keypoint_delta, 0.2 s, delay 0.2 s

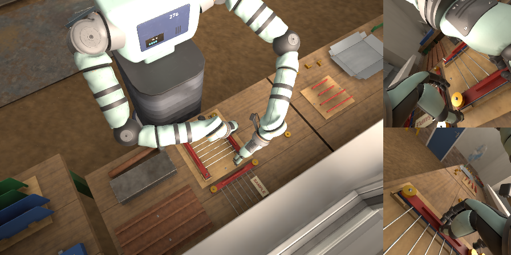R 150 969 433, -1 100 0, 85 0 52, 1, tips 12 33 104, 20 46 105, 5 46 104. L 200 967 331, -1 100 0, 72 1 69, 57, tips 13 -4 104, 20 -74 106, 6 -74 105. Base. Camera 1001, 0 90 43, 100 0 0

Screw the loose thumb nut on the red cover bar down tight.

R500503499503499503495499498t500517493i498491496m500491496 L502500511483500510517501493t499500500i500500500m500500500 B500500500
